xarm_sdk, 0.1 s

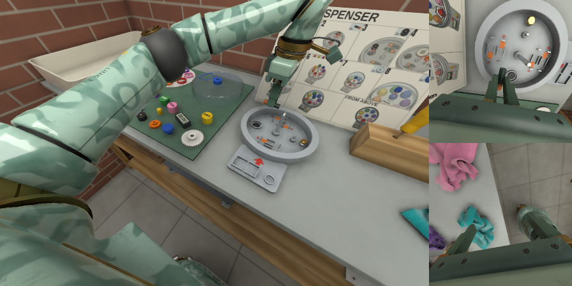R 360 -524 218, 0 0 -100, -100 -1 0, 110. L 640 88 86, -1 1 -100, -100 5 1, 13. Base. Head 32 50. Camera 239 41 329, 54 34 -77, 53 -85 0
right.set_servo_cartesian([360.0, -523.6, 218.3, -180.0, 0.1, -89.7])
right.set_gripper_position(850)
left.set_servo_cartesian([639.5, 88.4, 85.6, 179.2, 0.7, -93.1])
left.set_gripper_position(99)
base.move(0.0, 0.0, 0.0)
head.move(31.9, 50.1)

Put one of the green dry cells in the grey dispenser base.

right.set_servo_cartesian([359.6, -523.6, 218.4, -179.9, 0.2, -89.7])
left.set_servo_cartesian([658.0, 49.9, 78.9, 179.7, 0.2, -93.2])
left.set_gripper_position(76)
